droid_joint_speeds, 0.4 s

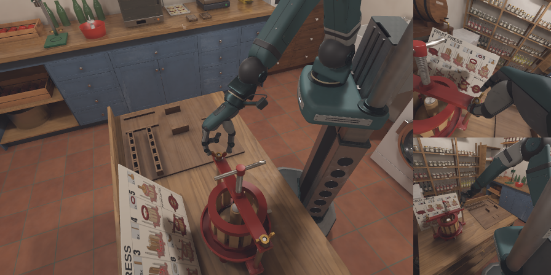R joints -48 19 117 2 32, 411 440 266, -13 33 -94, 92 40 1, 26, tips 21 19 124, 14 76 125, 6 43 74. Torso joints 753. Base. Camera 329 877 774, 18 -68 -71, -98 -21 -5

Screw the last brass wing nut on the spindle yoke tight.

[0.00, -0.13, -0.07, 0.20, 0.00, 0.95, -0.021, 0.007, 0.002, 0.005, -0.006, 0.002, 0.000, 0.000, -0.003, 0.000, 0.000, 0.000, 0.000]
